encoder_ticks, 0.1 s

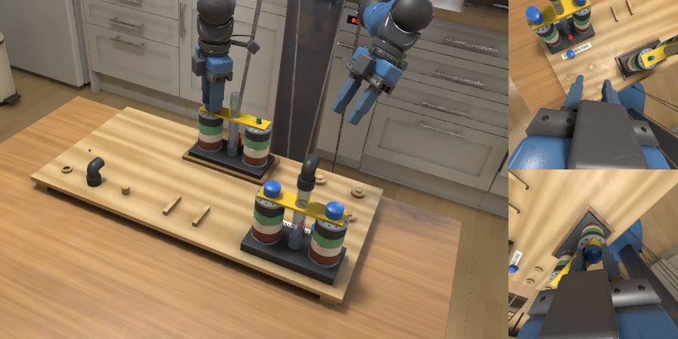R joints -25 3 103 0 -107 63, 419 -62 177, 0 0 -100, -62 -79 1, 32. L joints 20 -10 126 24 -97 -48, 430 246 252, 41 -28 -87, -57 -82 0, 37. Torso joints 790. Base. Camera 1306 383 741, -75 -27 -60, -40 91 8
1769,2086,3225,2046,829,2761,32,2275,1932,3481,2323,947,1503,37,790,0,0,2048

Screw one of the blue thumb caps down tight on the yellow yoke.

1769,2087,3226,2046,828,2766,45,2275,1932,3481,2323,947,1503,37,790,0,0,2048
